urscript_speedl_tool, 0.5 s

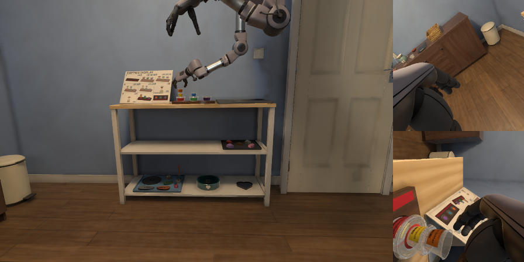R -123 -18 1616, -10 63 77, -99 1 -14, 52, tips 15 13 125, 23 80 126, 5 80 126, -11 40 66, -27 37 59. L -46 -228 924, 0 100 0, 100 0 -2, 96, tips 15 12 123, 26 -105 124, 5 -106 125, -16 -106 122, -40 -102 103. Base. Camera 913, 0 20 98, 100 2 0

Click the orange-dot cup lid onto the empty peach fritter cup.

speedl(in_tool([-0.003, 0.002, 0.001, 0.00, 0.00, 0.00]), a=5) # right
rq_move(116) # right
set_thumb([0.000, 0.000, 0.000]) # right
set_index([0.000, 0.000, 0.000]) # right
set_middle([0.000, 0.000, 0.000]) # right
set_ring([0.000, 0.000, 0.000]) # right
set_little([0.000, 0.000, 0.000]) # right
speedl(in_tool([0.000, 0.000, 0.000, 0.00, 0.00, 0.00]), a=5) # left
rq_move(0) # left
set_thumb([0.000, 0.000, 0.000]) # left
set_index([0.000, 0.000, 0.000]) # left
set_middle([0.000, 0.000, 0.000]) # left
set_ring([0.000, 0.000, 0.000]) # left
set_little([0.000, 0.000, 0.000]) # left
set_base([0.000, 0.000, 0.000])
